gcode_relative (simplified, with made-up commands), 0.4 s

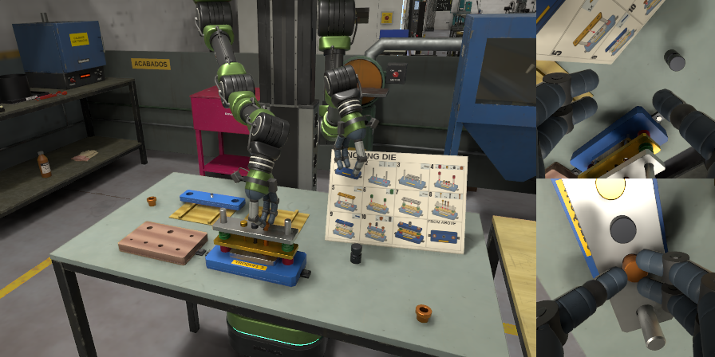R 662 153 1029, -13 3 -99, -97 21 13, 7, tips 0 -8 143, 12 16 147, -12 16 146. L 463 340 1122, 0 0 -100, 77 64 0, 41, tips 0 29 145, 12 -28 146, -12 -29 147. Base. Camera 1504 453 1540, -87 -29 -40, -31 95 -2

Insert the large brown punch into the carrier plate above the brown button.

T1 G91 G1 X-1.1 Y0.7 Z7.1 A0.0 B0.0 C0.0 S24.5
T1 M100 (thumb) 0.0 -9.8 2.4
T1 M100 (index) 0.0 3.2 -0.1
T1 M100 (middle) 0.0 3.3 -0.2
T2 G91 G1 X-1.0 Y0.1 Z0.4
